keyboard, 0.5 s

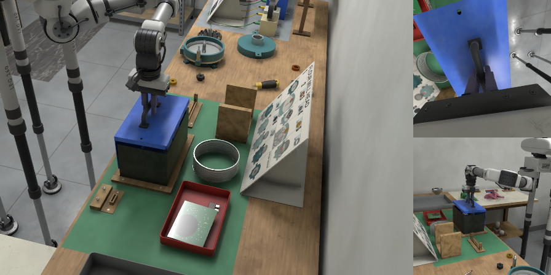R -118 772 1043, 0 100 0, -97 0 23, 14. Base. Camera 967, 4 64 77, 100 -7 0

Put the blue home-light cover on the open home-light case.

> d3 f5 j1 x14
